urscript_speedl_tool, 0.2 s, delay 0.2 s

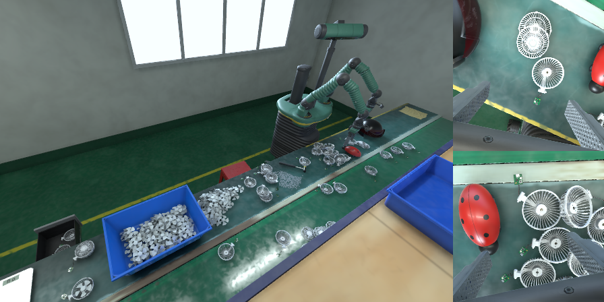R 1062 995 1352, -1 100 0, -74 -1 -67, 110. L 1264 928 1582, 0 100 0, -71 0 -70, 110. Base. Camera 1432, 2 64 77, 100 -4 0

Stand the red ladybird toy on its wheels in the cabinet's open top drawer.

speedl(in_tool([0.100, -0.169, 0.087, 0.00, 0.00, 0.06]), a=5) # right
rq_move(0) # right
speedl(in_tool([0.000, -0.002, 0.000, 0.00, 0.00, 0.00]), a=5) # left
rq_move(0) # left
set_base([0.000, 0.000, 0.00])
